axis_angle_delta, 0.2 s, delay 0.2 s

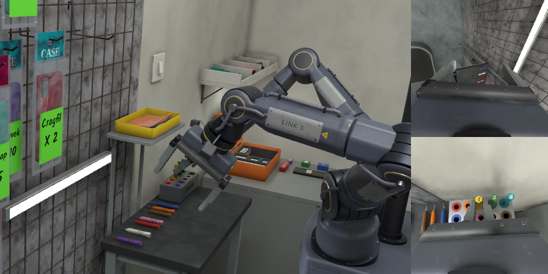R 659 -173 84, 69 5 -72, 8 -100 0, 15. L 372 432 290, 50 -2 -87, 86 7 50, 110. Base. Camera -66 1416 713, 36 -89 -28, -91 -40 10

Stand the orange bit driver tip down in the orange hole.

right position: -0.1 -0.1 0.2; rotation: 0.00 -1.00 0.08 0.1; gripper: 2.8
left position: 0.0 0.0 0.0; rotation: 0.78 -0.55 0.31 0.1
base: 0.0 0.0 0.0
